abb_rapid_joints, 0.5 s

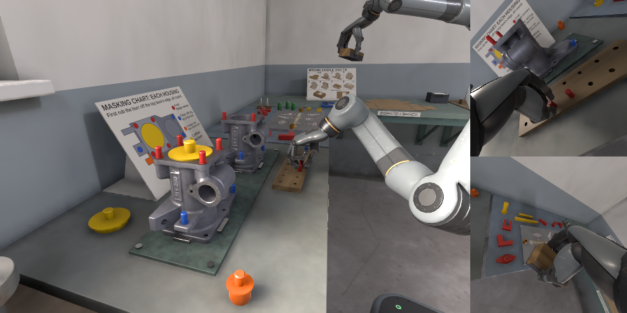R joints 30 105 -9 126 82 -79 62, 519 -360 379, 0 -1 -100, 94 -34 0, 42, tips 16 15 124, 26 73 125, 6 73 124, -15 73 120. L joints 9 20 -45 115 -18 -90 67, 500 93 43, 8 2 -100, -95 -31 -8, 13, tips 17 -32 123, 25 -62 124, 6 -60 125, -13 -40 67. Torso joints 651. Base. Camera 197 835 367, 57 -74 -36, -80 -61 -2
T_ROB_R: MoveAbsJ [30.3,105.4,-8.9,125.6,82.4,-79.4,62.0], vmax, fine, tool0;
T_ROB_R: g_MoveTo 41.9;
T_ROB_R: Set_thumb [15.7,14.5,123.6];
T_ROB_R: Set_index [25.9,72.7,124.5];
T_ROB_R: Set_middle [5.6,73.1,123.9];
T_ROB_R: Set_ring [-14.9,73.1,120.5];
T_ROB_L: MoveAbsJ [9.4,20.3,-45.2,115.3,-17.8,-90.2,66.9], vmax, fine, tool0;
T_ROB_L: g_MoveTo 12.8;
T_ROB_L: Set_thumb [17.0,-31.6,123.2];
T_ROB_L: Set_index [24.8,-61.6,124.4];
T_ROB_L: Set_middle [5.6,-60.1,124.7];
T_ROB_L: Set_ring [-13.1,-40.2,66.7];
Set_torso [651.4];
Set_base [0.0,0.0,0.0];

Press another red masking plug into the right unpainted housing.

T_ROB_R: MoveAbsJ [30.2,105.5,-8.9,125.6,82.5,-79.4,62.0], vmax, fine, tool0;
T_ROB_R: g_MoveTo 26.8;
T_ROB_R: Set_thumb [18.3,49.5,114.6];
T_ROB_R: Set_index [22.9,53.7,119.5];
T_ROB_R: Set_middle [7.6,64.0,120.9];
T_ROB_R: Set_ring [-12.9,67.5,119.4];
T_ROB_L: MoveAbsJ [9.6,20.2,-45.0,115.9,-17.6,-90.8,66.4], vmax, fine, tool0;
T_ROB_L: g_MoveTo 0.0;
T_ROB_L: Set_thumb [17.0,-34.6,123.2];
T_ROB_L: Set_index [24.6,-54.3,124.5];
T_ROB_L: Set_middle [5.6,-52.0,124.9];
T_ROB_L: Set_ring [-13.2,-40.4,65.9];
